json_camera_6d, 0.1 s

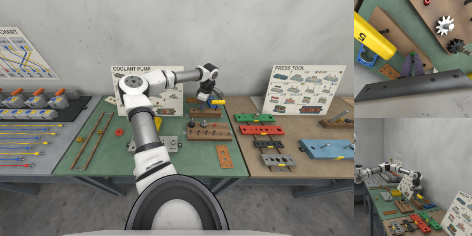R 155 -67 722, 0 66 75, -51 65 -57, 9. Base. Head 0 49. Camera 576, 0 -66 -75
{"arm": {"position": [0.155, -0.067, 0.722], "rotation": [0.860, 0.381, -0.339, -0.510, 0.647, -0.567], "gripper": 0.009}, "base": [0.000, 0.000, 0.000], "head": [0.001, 0.850]}

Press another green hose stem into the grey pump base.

{"arm": {"position": [0.145, -0.078, 0.700], "rotation": [0.860, 0.382, -0.339, -0.511, 0.647, -0.567], "gripper": 0.000}, "base": [0.000, 0.000, 0.000], "head": [0.001, 0.850]}
